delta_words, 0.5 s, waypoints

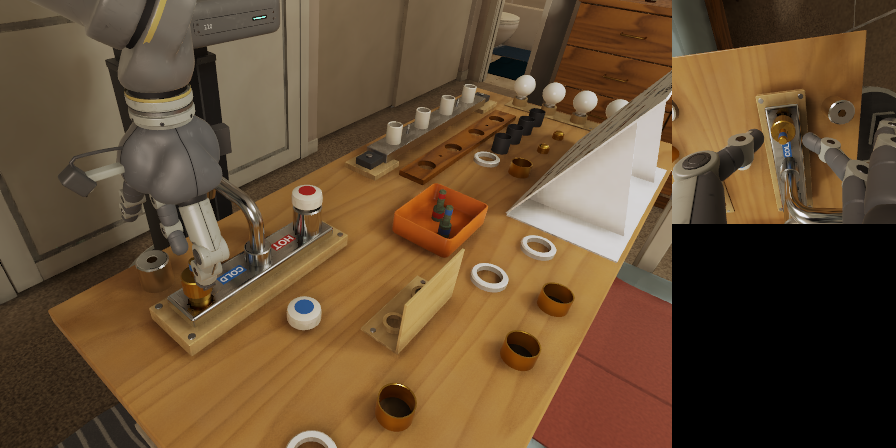R -159 359 410, 0 100 0, -63 0 78, 49, tips 0 -38 176, 30 117 163, 0 34 178, -30 119 162. Base. Camera 468, 3 60 80, 100 -4 0

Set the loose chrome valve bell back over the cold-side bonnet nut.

R left 27 up 25 away 22 ccw 39 open 8t500497501i500508494m500505500r500505495 B500500500
